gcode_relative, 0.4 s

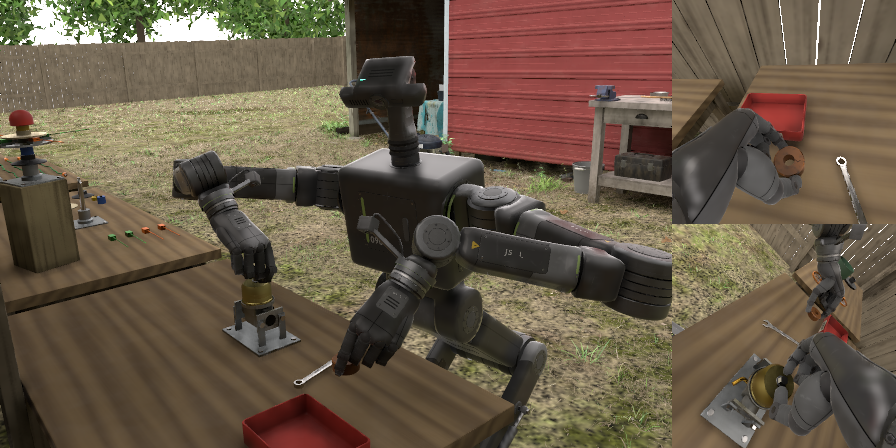R 446 -43 970, 0 -1 -100, -4 100 -1, 8, tips 18 30 106, 18 63 108, 7 44 74, -10 41 66, -21 39 59. L 491 231 929, 16 -45 -88, -94 -34 0, 24, tips 15 -18 124, 15 -69 125, 7 -45 63, -10 -43 56, -22 -42 51. Base. Camera 1068 800 1378, -68 -68 -28, -70 71 -4

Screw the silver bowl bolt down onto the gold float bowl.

T1 G91 G1 X-1.8 Y2.3 Z0.4 A0.2 B0.1 C46.0 S8.5
T2 G91 G1 X-0.3 Y0.3 Z0.1 A0.0 B0.0 C0.0 S8.4
